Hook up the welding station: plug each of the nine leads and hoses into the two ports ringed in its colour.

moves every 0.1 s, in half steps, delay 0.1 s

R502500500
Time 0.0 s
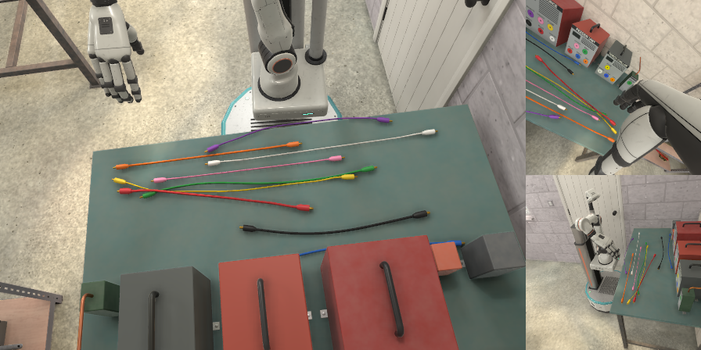C567 R392717426499600500504500400136t521485675i530648677m506649678r482650673l460647646e478691487

Ri499500500m500497500
Ri497500500m500473498r500485502l500497502
Ri494500500m501438479r501441491l502469509
Ri493500499m502425446r502417458l509424494
Rm503448440r503433425l510416454
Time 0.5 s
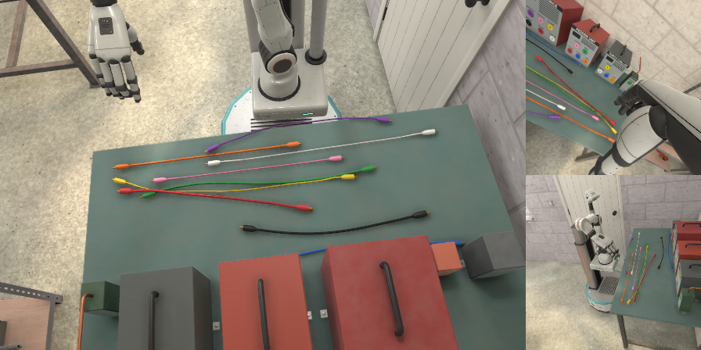C567 R392717426499600500504500400125t521485675i526648677m506614673r482623674l461636651e478691487

Rm502480460r502472437l506449436
Rr501496469l501488453
Rm500499491r501500493l500502480
Rr500500497l501500495
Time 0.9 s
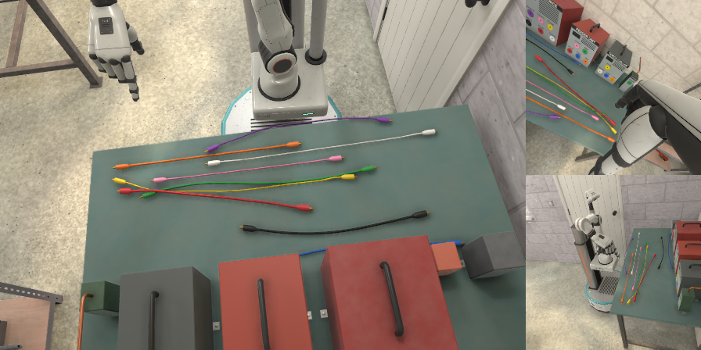C567 R392717426499600500504500400097t521484675i522643678m509562612r485557597l469554593e478691487

Rr500500498l501500497 B503504503
B510515512
B519528522
Rl500501499 B524536528
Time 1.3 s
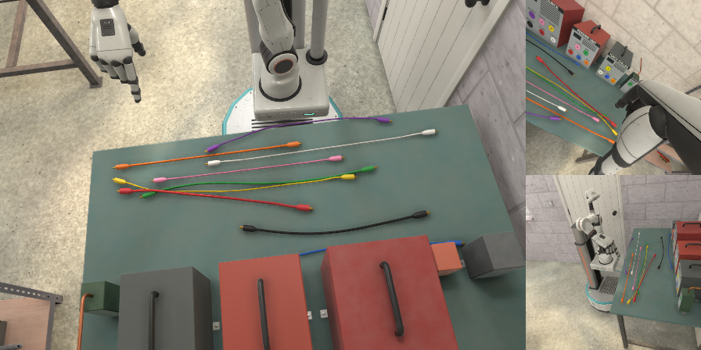C567 R398717422500600499506499400097t521484675i522643678m509562606r486557594l470555586e485691483

B524536528
B518528522
B509515512
hold
